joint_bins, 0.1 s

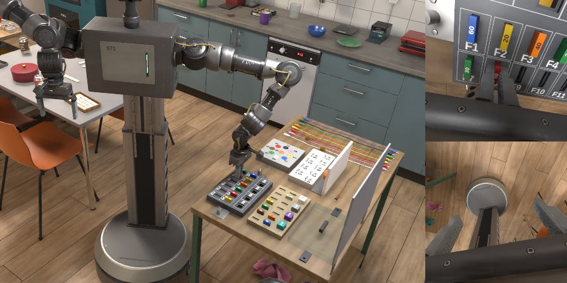R joints 138 26 -125 137 -52 22 -166, 377 -202 355, 0 0 -100, 0 -100 0, 110. L joints 56 86 -114 125 -38 -31 -7, 194 480 20, 1 1 -100, 86 -51 0, 8. Torso joints 896. Base. Camera 1693 430 1169, -83 -4 -55, -9 99 6

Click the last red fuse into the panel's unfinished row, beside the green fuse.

128 128 128 128 128 128 128 255 130 130 130 131 123 128 130 0 128 128 128 128
